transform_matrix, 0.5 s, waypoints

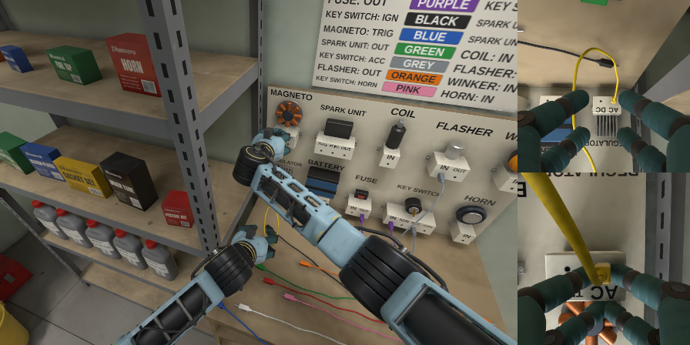R 740 -49 1109, 91 -32 -26, 33 94 0, 5, tips 18 -11 129, 19 10 130, -19 5 130, -19 -4 130. L 520 1 939, 75 -26 -61, 33 94 0, 23, tips 18 20 131, 19 -20 131, -19 -20 131, -19 20 131. Base. Head 0 41. Camera 133 5 1501, 76 0 -65, 0 -100 0
right matrix: -0.249 0.328 0.911 0.740 0.087 0.945 -0.316 -0.049 -0.965 0.001 -0.264 1.109; gripper: 0.005; thumb: 0.018 -0.011 0.129; index: 0.019 0.010 0.130; middle: -0.019 0.005 0.130; ring: -0.019 -0.004 0.130
left matrix: -0.580 0.328 0.746 0.520 0.200 0.945 -0.260 0.001 -0.790 -0.002 -0.613 0.939; gripper: 0.023; thumb: 0.018 0.020 0.131; index: 0.019 -0.020 0.131; middle: -0.019 -0.020 0.131; ring: -0.019 0.020 0.131
base: 0.000 0.000 0.000
head: 0.001 0.714

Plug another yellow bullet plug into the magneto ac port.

right matrix: -0.246 0.339 0.908 0.739 0.084 0.941 -0.329 -0.048 -0.966 -0.004 -0.260 1.110; gripper: 0.013; thumb: 0.018 -0.015 0.129; index: 0.019 0.014 0.130; middle: -0.019 0.009 0.130; ring: -0.019 -0.008 0.130
left matrix: -0.582 0.328 0.744 0.522 0.202 0.945 -0.259 -0.001 -0.788 0.000 -0.616 0.938
base: 0.000 0.000 -0.001
head: 0.003 0.713
